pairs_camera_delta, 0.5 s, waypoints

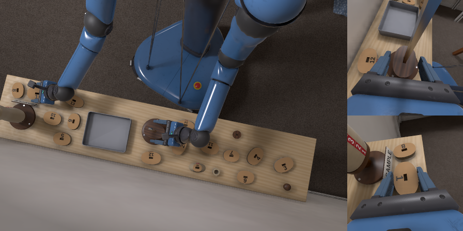R -596 -97 1374, -76 -2 65, 10 -99 9, 59. L -73 66 1308, -76 -7 65, 16 -98 9, 71. Base. Camera 1389, 0 -9 -100

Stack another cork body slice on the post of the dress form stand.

R: position x=+27 y=+28 z=-49 rotation rx=-6.3 ry=-8.7 rz=-8.3 grip=-17 | L: position x=+71 y=+34 z=-8 rotation rx=-0.1 ry=+0.4 rz=+5.7 grip=+20 | base forward=+0 left=+0 turn_left=+0.0
